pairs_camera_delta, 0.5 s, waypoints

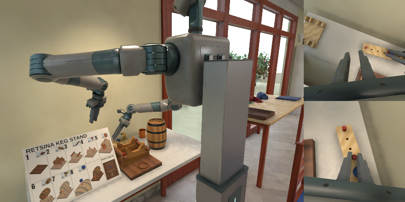R -293 279 1326, -54 84 -3, -35 -20 91, 15. L -380 123 1104, -30 85 43, 38 -30 87, 25. Base. Camera 636, -3 -98 -21

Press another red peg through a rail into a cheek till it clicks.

R: position x=+161 y=-78 z=-79 rotation rx=+2.8 ry=-4.2 rz=-0.9 grip=-15 | L: position x=+0 y=+0 z=+0 | base forward=+0 left=+0 turn_left=+0.0
